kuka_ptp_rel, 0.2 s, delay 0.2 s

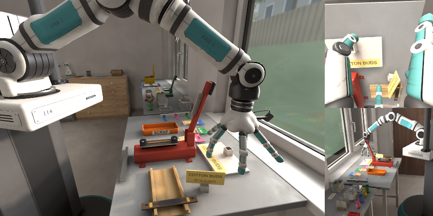R joints -9 56 70 -1 54 133, 716 103 85, -1 -1 -100, -54 -84 2, 152, tips 0 -84 147, 113 -37 129, 50 68 147, -50 68 147, -113 -36 129. Torso joints 653. Base. Camera 598 -365 386, -24 92 -32, 97 25 -2

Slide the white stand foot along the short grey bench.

PTP_REL {A1 -0.13, A2 1.40, A3 -0.44, A4 0.14, A5 -0.92, A6 4.06}
GRIP(152.5)
